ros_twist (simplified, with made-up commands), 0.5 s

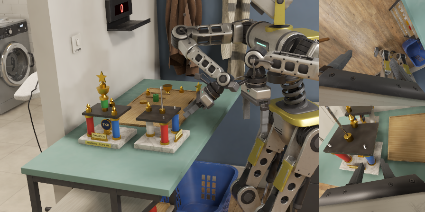R 383 -118 109, 73 -26 -64, -33 -94 0, 46. L 308 351 229, 0 0 -100, 0 -100 0, 110. Base. Camera 937 1616 793, -23 -91 -34, -96 26 -5

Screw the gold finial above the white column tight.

right_twist: {linear: {x: 0.013, y: -0.030, z: 0.095}, angular: {x: 0.13, y: 0.60, z: 0.38}}
right_gripper: {position: 0.046}
left_twist: {linear: {x: 0.000, y: 0.000, z: 0.000}, angular: {x: 0.00, y: 0.00, z: 0.00}}
left_gripper: {position: 0.110}
cmd_vel: {linear: {x: 0.000, y: 0.000}, angular: {z: 0.000}}
